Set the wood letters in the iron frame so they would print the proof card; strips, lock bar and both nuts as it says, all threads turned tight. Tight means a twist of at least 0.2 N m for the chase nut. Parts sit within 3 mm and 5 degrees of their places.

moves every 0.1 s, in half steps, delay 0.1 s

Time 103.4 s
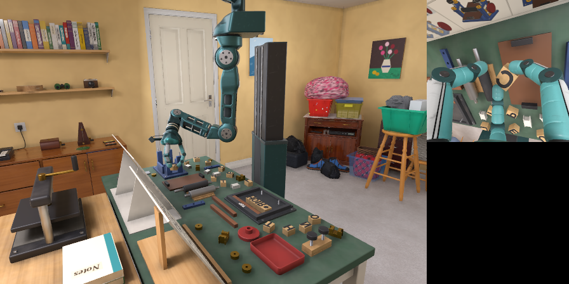C515 R454606530505595470523528593036t500474653i523514653m477513653e517574557

R601512419508466494500
R603512420507464493500m506497498
R604514422505464491500
R605514424504464493500
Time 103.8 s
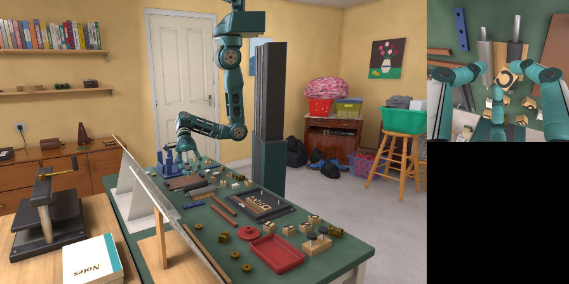C515 R476609514516597479499521598036t500474653i523514653m477513653e528574558

R606514429502466494500i494496497
R611514433498466496500
R615516439490470499500
R620518452483474501500
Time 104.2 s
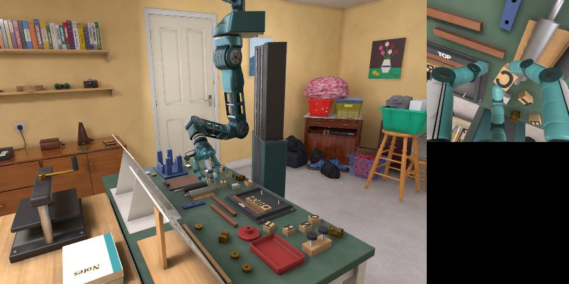C515 R498612499522596486476519595036t500474653i523513652m477513653e530573566

R625520464476478500500i493496498
R626522473467480501500
R614524483466484499500
R588520495472488499500m507496498
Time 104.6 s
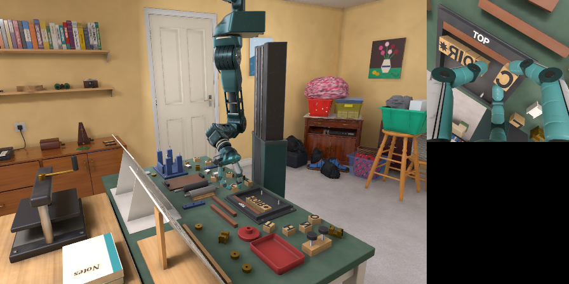C515 R524616492524594474461534585036t500474653i523513653m477513653e530570581

R554514497480494498500m507496497
R524506497
hold
hold
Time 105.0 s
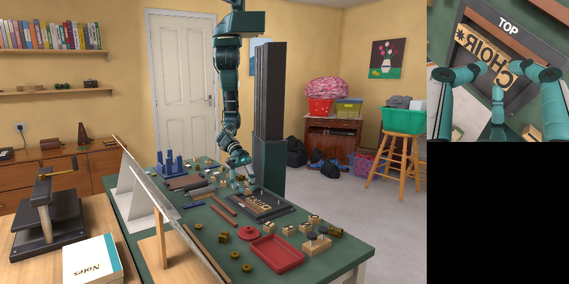C515 R534619491525590464458543579036t500474653i523513653m477513652e524567590

hold
R499506501i492496497
R497512503
R497520503
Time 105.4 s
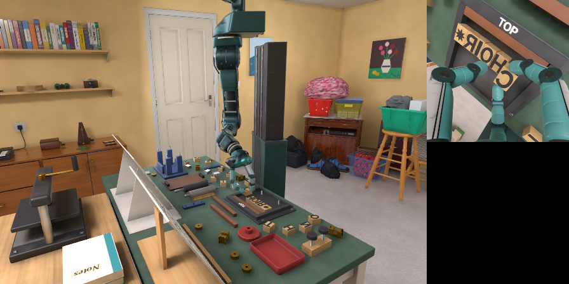C515 R534619491526590464458544579036t500474653i523513653m477513652e525567590

R499526501
R500524500
R501520499i492495497
R503514497
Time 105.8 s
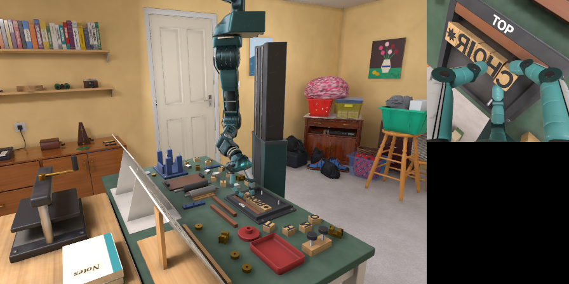C515 R534625491526590464458544579036t500474653i523513653m477513652e525567589

R502506494
R502504494
hold
Rm508496498
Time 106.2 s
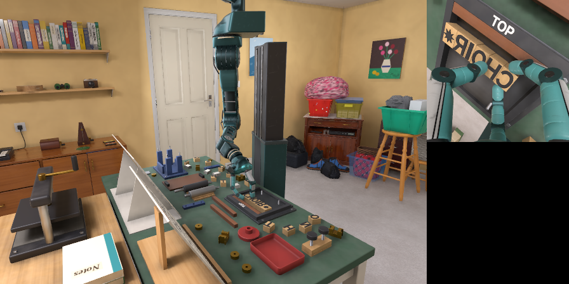C515 R534626491526590464458544579036t500474653i523513653m477513652e524568589

hold
Ri491495497
Rm508495497
Rt500498500i493496497m506497497
Rt500494500i497498497m502499497
Ri498499497m501499497
